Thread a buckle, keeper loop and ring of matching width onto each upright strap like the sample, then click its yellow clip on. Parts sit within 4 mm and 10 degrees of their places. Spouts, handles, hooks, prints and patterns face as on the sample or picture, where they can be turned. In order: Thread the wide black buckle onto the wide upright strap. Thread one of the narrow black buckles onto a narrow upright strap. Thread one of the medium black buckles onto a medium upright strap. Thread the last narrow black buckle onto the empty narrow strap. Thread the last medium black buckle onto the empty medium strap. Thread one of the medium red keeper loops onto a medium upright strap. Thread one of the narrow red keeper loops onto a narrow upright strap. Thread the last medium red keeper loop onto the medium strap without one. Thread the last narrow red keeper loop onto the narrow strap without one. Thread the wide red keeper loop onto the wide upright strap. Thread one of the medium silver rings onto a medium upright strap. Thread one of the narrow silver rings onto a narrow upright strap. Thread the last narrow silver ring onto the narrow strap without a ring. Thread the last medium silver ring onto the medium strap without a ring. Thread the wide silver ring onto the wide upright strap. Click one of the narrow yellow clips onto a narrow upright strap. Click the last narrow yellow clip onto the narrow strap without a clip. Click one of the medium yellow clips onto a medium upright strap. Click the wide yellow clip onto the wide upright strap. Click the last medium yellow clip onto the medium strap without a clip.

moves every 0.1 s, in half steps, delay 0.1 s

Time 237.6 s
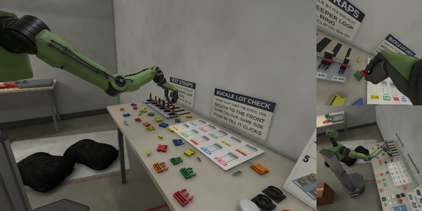C518 R523569495507600499598494519005t515536624i524554626m506557625r490543555e452530431

B516500511
B532500519
B544500519
B550500522
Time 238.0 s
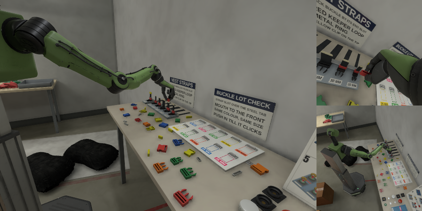C518 R518569515507600500596494525005t515536624i524554626m506557625r490543555e451530443

R499502503 B549500524
B540499519
R497496495 B526499511
hold
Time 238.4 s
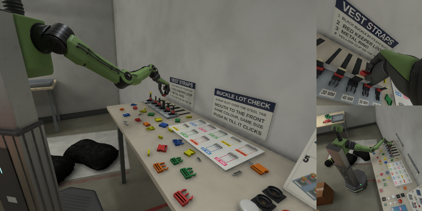C518 R512570549507600499594494533005t515536624i524554626m506557625r490543555e451530473

hold
R501494493
hold
hold
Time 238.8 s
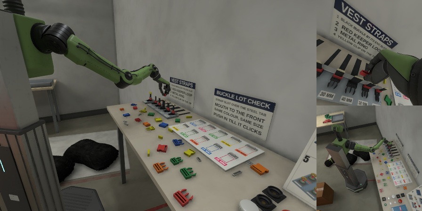C518 R513569547507600500594494532005t515536624i524554626m506557625r490543555e451530474

hold
hold
hold
hold
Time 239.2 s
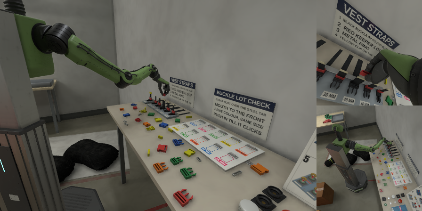C518 R512569549507600500594494533005t515536624i524554626m506557625r490543555e451530475

hold
R502510499501498497500 B500500500
R503520496
R502522495503498496500
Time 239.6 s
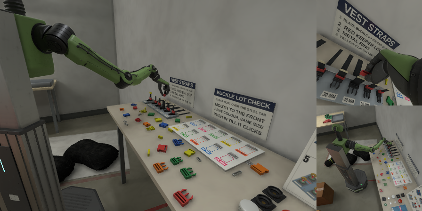C518 R513571549508600500594493534005t515536624i524554626m506557625r490543555e451531475

R500522496503498496500
hold
R500504500502500499500
hold
